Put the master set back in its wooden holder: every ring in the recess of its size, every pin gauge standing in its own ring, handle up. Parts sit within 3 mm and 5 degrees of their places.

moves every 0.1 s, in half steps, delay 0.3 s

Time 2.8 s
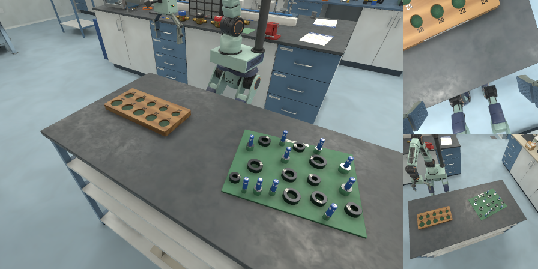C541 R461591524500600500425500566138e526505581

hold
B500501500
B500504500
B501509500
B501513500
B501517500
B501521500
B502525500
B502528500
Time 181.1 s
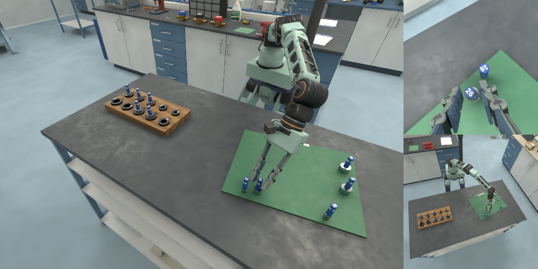C541 R547640354464588469434500576025e579561462

hold
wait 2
R500486500
R500468500
R500440500
R499420502
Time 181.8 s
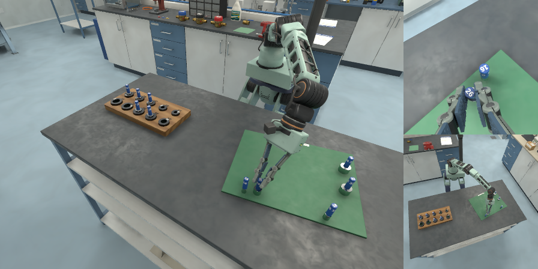C541 R547640354464588469434500576015e579561462

R491416511e489472512
R478426522
R453450543
R435474563
R425492573501502498500
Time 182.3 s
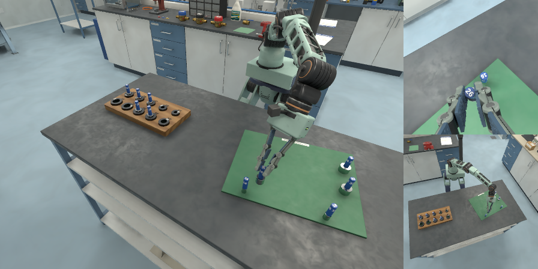C541 R546622356464588469434500576015e577554466

R426502576
R424506575
R423504576
R422504578
R426504576
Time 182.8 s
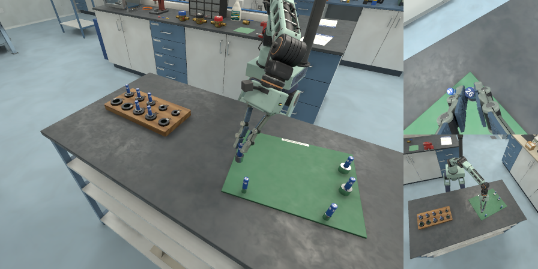C541 R528617373465588469435501576015e567536481

R424504575
R425504573
R423504576
R424504575e464486549
R425502573
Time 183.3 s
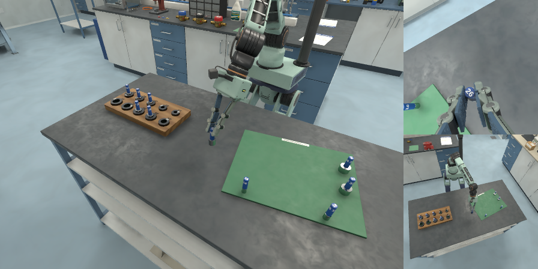C541 R507619394465588469435501576015e559527495

R424504575
R427504574
R424504575502500501500
R424506575
R427508574
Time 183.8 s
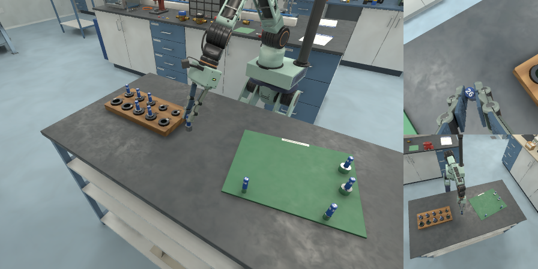C541 R486620414465588469435501576015e550524508

R428510572
R435512563
R454518545
R470520529
R488516514
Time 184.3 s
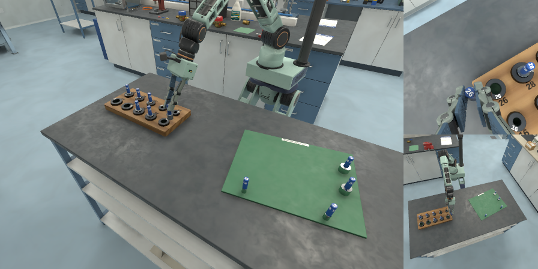C541 R466622434465588469435500576015e542525518

R495508504
hold
hold
hold
R503512499497500501500
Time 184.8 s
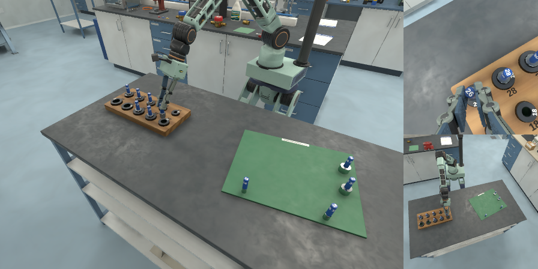C541 R461626439464588469435500576015e539527519

R503524499
R502530501
R503526499
R500526500
R500526500
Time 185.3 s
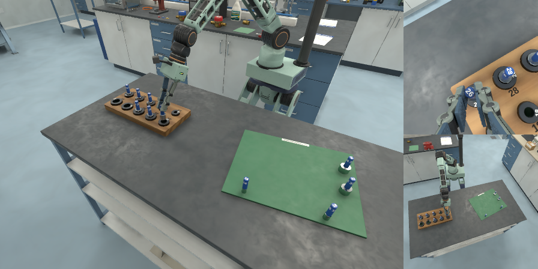C541 R461629439464588469435500576015e538527519

R500522500
R500512500
hold
hold
R500504500500500500512
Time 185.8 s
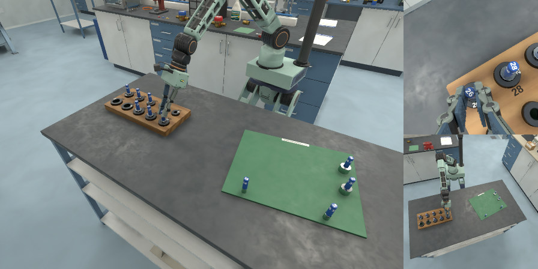C541 R461636439464588468435500576015e537529517

hold
hold
hold
R500492500
R500478500
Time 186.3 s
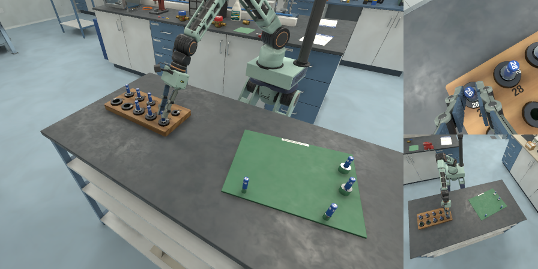C541 R461637439464588468435501576027e537530517

R501456498e505488519
R503434499e511480522
R509426491
R525434471
R543460451501498498500
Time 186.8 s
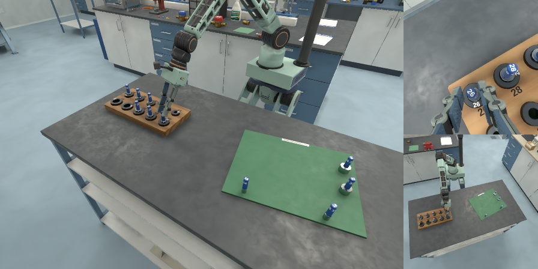C541 R461630439464588468435500576027e539527520

R559482432501494498500
R569498422501492498500
R572506419501490498500
R571508418501490498500
R569508422501488498500
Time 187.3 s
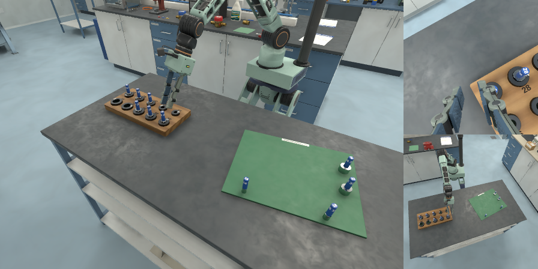C541 R472618427466588468433501574027e545524514

R572510421501488498500
R572508419501488498500
R572508421503486499500
R571508423503486499500e508528456
R571508423501488498500
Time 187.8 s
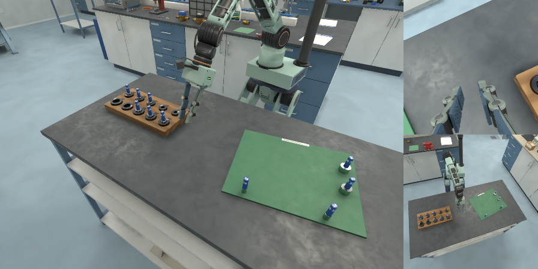C541 R491620405470589466426501567027e549528502

R569508422501488498500
R570508420501488498500
R572508421501488498500
R571508423501488498500
R571510423501490498500
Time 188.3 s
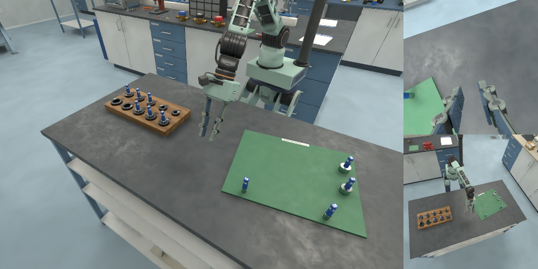C541 R510622384476590465418500557027e553537488

R569512422500492500500
R563514428500494500500
R554518441
R536522460
R517518477499500502500
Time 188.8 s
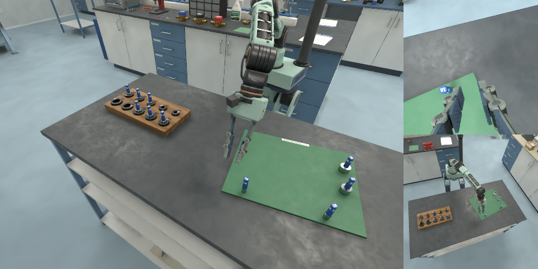C541 R529625363480591465413500550027e562553472

R505510491
R502506497
hold
hold
R498514499
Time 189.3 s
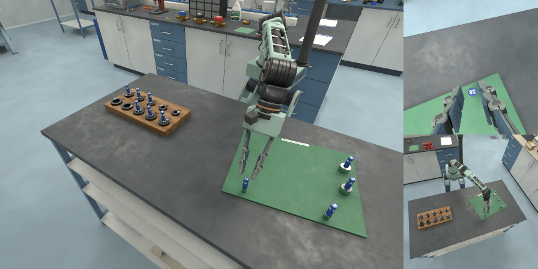C541 R536630355480591465413500549027e566560466

R497528498
R496544500
R498546499
R500534500
R500516500
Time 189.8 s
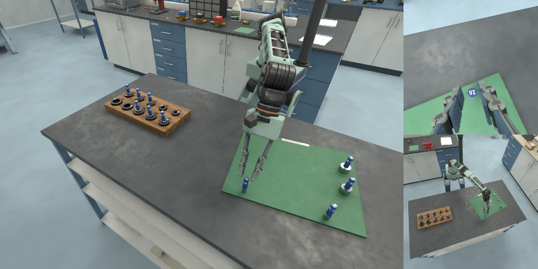C541 R536634355480591465413500549028e565562466

hold
hold
R500500500500500500473
hold
hold
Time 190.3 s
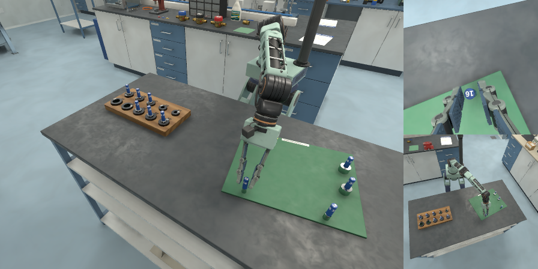C541 R536640355480591465413500549027e565563466

hold
hold
hold
hold
hold
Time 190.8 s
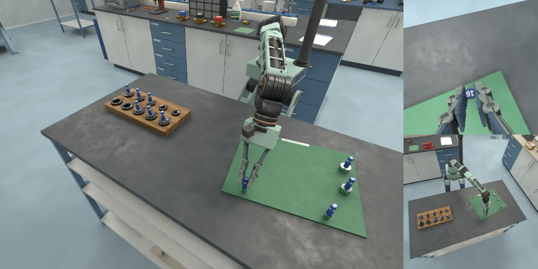C541 R536640355480591465413500549015e565563466

R498488503
R494478510
R480470532
R463472557e460428551
R448476581e452420565
R442480591
R443484594
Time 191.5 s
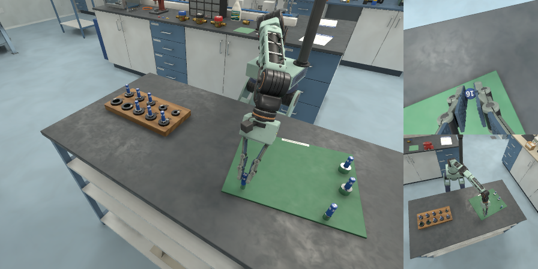C541 R533635360480591464413500549015e561553472

R444486592
R440490595
R440488595
R441488593
R440488595
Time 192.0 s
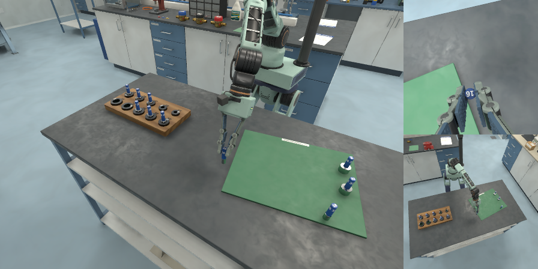C541 R517630384480591464413500549015e551535491

R441490593
R440490595e476476571
R441488593
R441488593
R441488593
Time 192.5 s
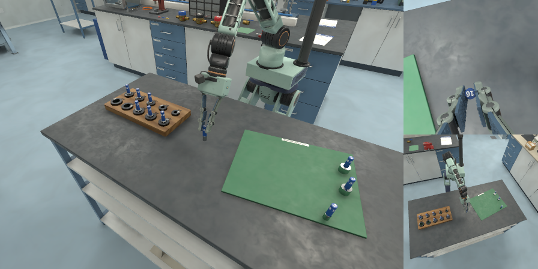C541 R501627410480591464413500549015e546525511

R442488591
R441490593
R441492593
R445496586
R448500581
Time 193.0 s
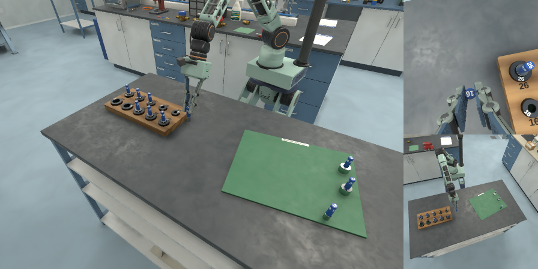C541 R485624435480591464413500549015e542521528

R462508559
R477514537
R490514515
R495508504
hold
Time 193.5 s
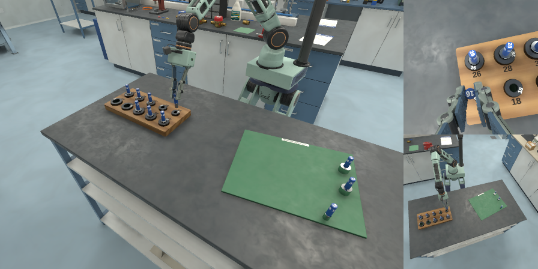C541 R472624456480591464413500549015e539522539

hold
hold
R501514498e492508502
R501526498
R500530500
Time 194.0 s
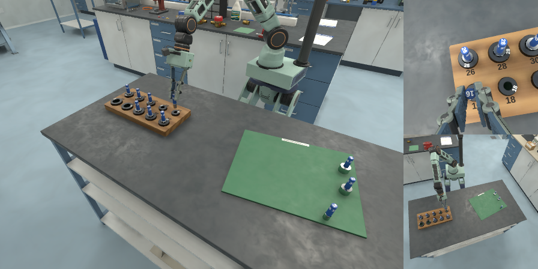C541 R471626457480591464413500549015e539522539

R500526500
R500528500
R500530500
R500522500
R500510500
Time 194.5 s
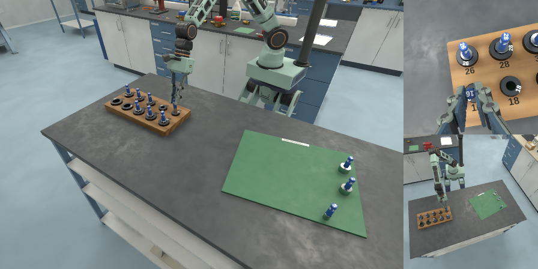C541 R471633456480591464413500549015e536525539

hold
hold
R500504500500500500512
hold
hold
hold
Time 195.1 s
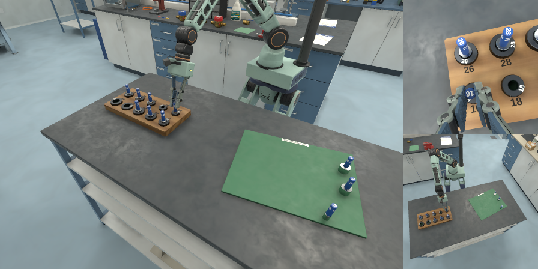C541 R471636456480591464413500549015e535526538

R500490500
R500478500
R500454500
R501428498
R511420492
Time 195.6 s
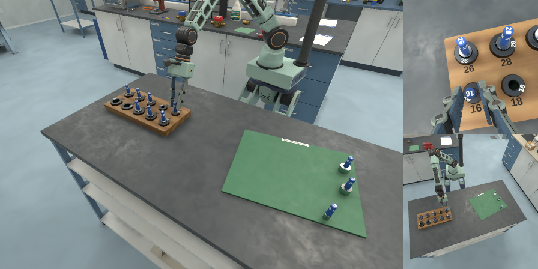C541 R471634456480591464413500549027e535525538

R530428480
R553452463
R573478447
R587498438
R591504436
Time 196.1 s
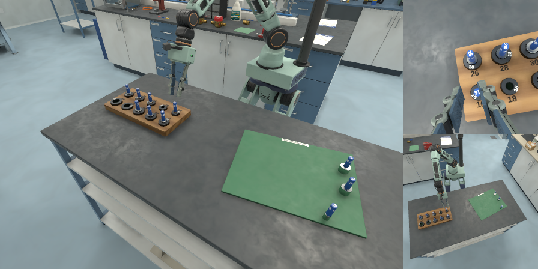C541 R476617453479591464413500549027e545518538

R590506438e529488468
R590506438
R591508436
R591506436
R591506436
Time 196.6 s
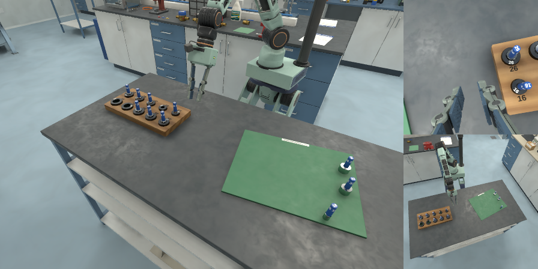C541 R499617437480591464413500549027e554514529

R590506438
R593506435
R590506438
R592506437500500500503
R591506436e519512453
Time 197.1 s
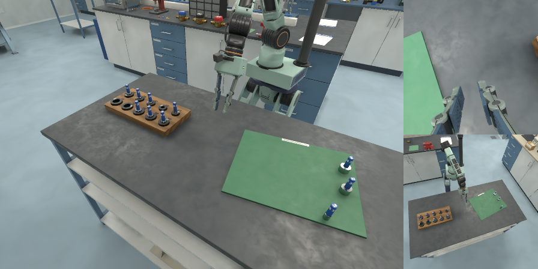C541 R524619420480591465413500549027e563513517

R592506434
R591506436
R592506437
R590506438
R591508436
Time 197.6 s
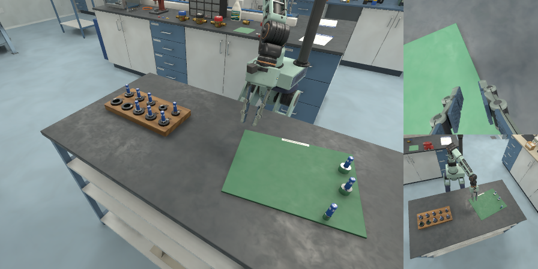C541 R549620402479591465413499549030e569517504

R590506438
R592506437
R593506435
R591508436e533546445
R591506436e537550445
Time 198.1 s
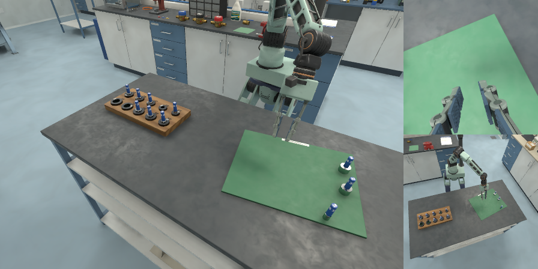C541 R574622385479591465413499549030e578525488

R591506436
R590508438498498499500
R589510439
R583512441
R567516453
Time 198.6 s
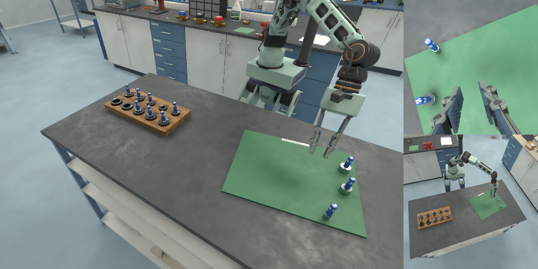C541 R599624368480592465413499549030e590540472

R547522464
R522518480
R509510491
R502504497
R500502500
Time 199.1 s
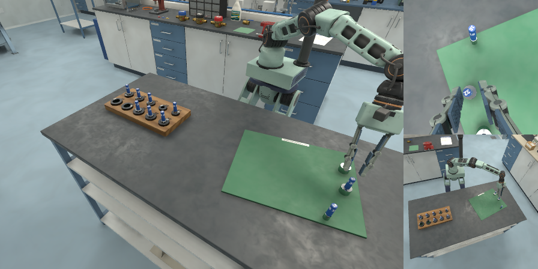C541 R616629356480592465413499549030e603557463

hold
hold
hold
R500512500
R500528500
